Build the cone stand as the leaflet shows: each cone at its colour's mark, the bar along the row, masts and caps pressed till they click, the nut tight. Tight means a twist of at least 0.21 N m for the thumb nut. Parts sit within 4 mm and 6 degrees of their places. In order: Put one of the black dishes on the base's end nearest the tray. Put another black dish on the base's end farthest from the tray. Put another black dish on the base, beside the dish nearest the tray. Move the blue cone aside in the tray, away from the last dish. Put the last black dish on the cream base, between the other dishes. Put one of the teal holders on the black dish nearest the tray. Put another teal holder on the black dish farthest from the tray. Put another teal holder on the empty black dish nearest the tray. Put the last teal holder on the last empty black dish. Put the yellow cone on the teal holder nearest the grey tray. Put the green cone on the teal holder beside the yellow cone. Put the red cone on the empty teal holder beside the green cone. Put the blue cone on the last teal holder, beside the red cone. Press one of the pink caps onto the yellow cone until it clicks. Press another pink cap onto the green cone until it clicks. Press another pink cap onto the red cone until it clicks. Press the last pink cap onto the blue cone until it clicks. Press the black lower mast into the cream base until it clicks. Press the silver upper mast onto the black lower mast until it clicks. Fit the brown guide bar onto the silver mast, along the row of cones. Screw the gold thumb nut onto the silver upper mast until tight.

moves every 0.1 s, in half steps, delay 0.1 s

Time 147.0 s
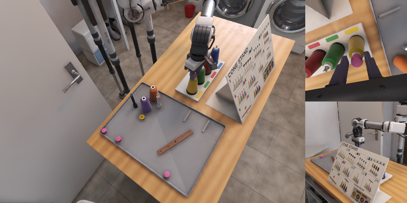C560 R531670377500600499429499430034e551618466

R485460492500506500500
R472454482499512498500
R452458467499520498500
R432468455499528498500e494488440
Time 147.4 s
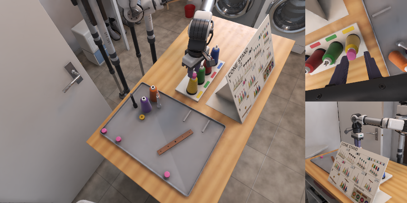C560 R528662375500600499425499434034e550615464

R420480447497534497500e491492427
R413492442496538498500e489496424
R412500441496538498500e485500419
R412506441496538498500
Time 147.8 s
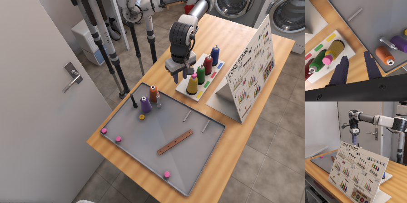C560 R513658365501600497413500451034e548612449

R412510443494538499500
R412514443494538499503
R412518443494538499500
R412520441494536499500
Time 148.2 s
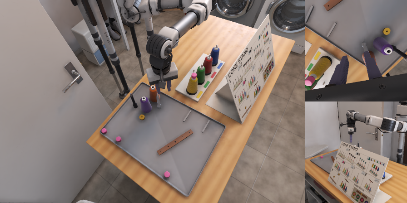C560 R493660352501600493402499480034e543613432

R410522442494536499500
R410526442494538499500
R410530442496538501500
R412532441494538502500
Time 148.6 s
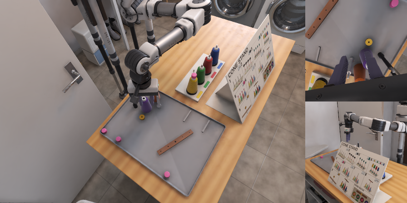C560 R474665340499599490400500507037e535615416

R412536443494536502500
R413538445494536502500
R414542447494536502500e442534436
R417548447494536502500e440538440
